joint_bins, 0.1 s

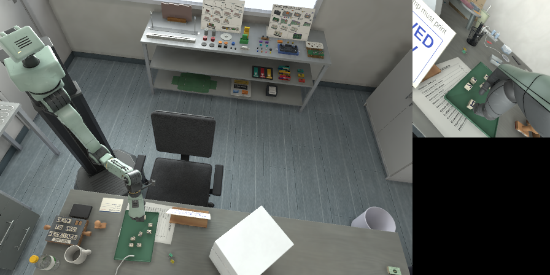R joints -17 20 98 -26 -91 40, 669 98 72, 0 0 -100, 86 -50 0, 13, tips 20 33 148, 20 79 150, 8 53 89, -13 48 80. Torso joints 578. Base. Camera 1165 103 1500, -43 35 -84, 57 82 5

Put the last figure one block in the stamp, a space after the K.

128 127 126 128 131 129 32 128 128 128 128 128 128 128 128 128 128 128 128 128 128 128 128
